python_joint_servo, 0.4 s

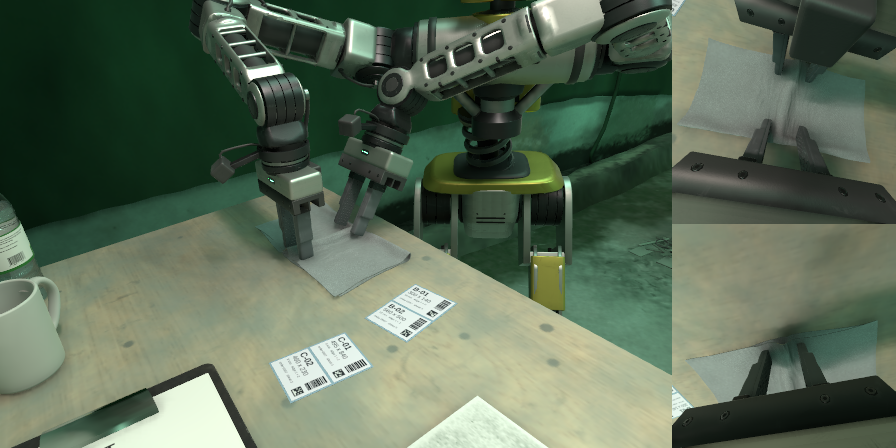R joints -50 126 40 108 -73 70 -94, 421 -295 914, 1 0 -100, -71 -70 0, 37. L joints 110 -17 -107 92 -104 54 -106, 354 -229 917, 37 -38 -85, -71 -71 0, 36. Torso joints 355. Camera 1009 -69 1255, -86 -24 -45, -22 97 -10
right.servo_j([-0.867, 2.191, 0.704, 1.884, -1.271, 1.215, -1.644])
right.gripper.move(0.037)
left.servo_j([1.915, -0.300, -1.870, 1.599, -1.811, 0.935, -1.854])
left.gripper.move(0.036)
torso.move(0.355)

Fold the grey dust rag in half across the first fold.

right.servo_j([-0.881, 2.194, 0.701, 1.873, -1.265, 1.210, -1.655])
right.gripper.move(0.018)
left.servo_j([1.905, -0.305, -1.881, 1.594, -1.820, 0.927, -1.848])
left.gripper.move(0.018)
